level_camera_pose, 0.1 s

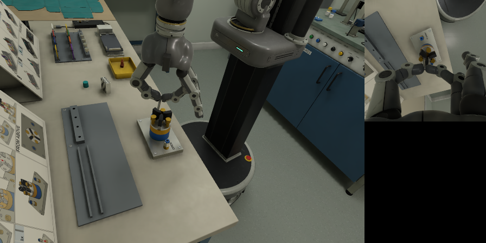R 4 366 482, -1 100 0, 100 1 0, 1, tips 0 -15 157, 30 96 176, 0 10 160, -30 99 175. Base. Camera 1357, 11 66 74, 99 -16 0
R501592370499600500600501500001t500500500i500500500m500500500r500500500 B500500500

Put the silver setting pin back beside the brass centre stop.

R503593371500600501600500500000t500503498i500499500m500493497r500496501
